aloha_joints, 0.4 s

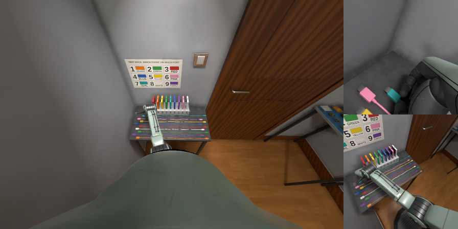R joints -17 24 67 7 -58 7, 690 248 778, -11 17 -98, 97 22 -7, 1, tips 22 41 128, 24 70 130, 8 52 88, -13 48 78. Torso joints 674. Base. Camera 102 2 1644, 58 1 -82, 2 -100 0
[-0.305, 0.425, 1.178, 0.126, -1.011, 0.123, 0.01, 0.022, 0.041, 0.128, 0.024, 0.070, 0.130, 0.008, 0.052, 0.088, -0.013, 0.048, 0.078, 0.674, 0.000, 0.000, 0.000]

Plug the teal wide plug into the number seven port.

[-0.305, 0.423, 1.217, 0.123, -1.048, 0.128, 0.00, 0.023, 0.045, 0.127, 0.024, 0.066, 0.129, 0.008, 0.052, 0.082, -0.013, 0.048, 0.072, 0.674, 0.000, 0.000, 0.000]
